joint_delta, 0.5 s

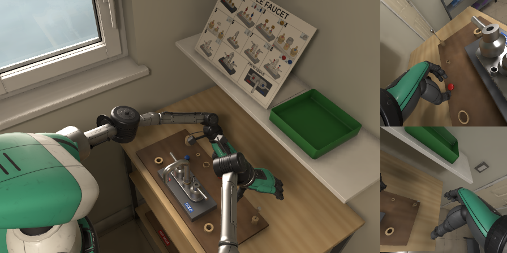R joints 101 17 -87 84 -118 82 -112, 570 27 327, 0 0 -100, 100 0 0, 96, tips 15 -12 123, 21 106 124, 4 106 125, -13 107 122, -28 104 102. L joints 73 38 -86 37 126 -62 -83, 601 314 58, -1 0 -100, -42 91 1, 35, tips 15 -22 124, 24 -72 126, 6 -71 125, -10 -40 66, -21 -39 60. Torso joints 303. Base. Camera 195 -479 1237, 22 65 -73, 95 -31 2

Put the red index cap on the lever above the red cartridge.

L490493507487504504486501t500500500i500500500m500500500r500500501l500500500 B500500500
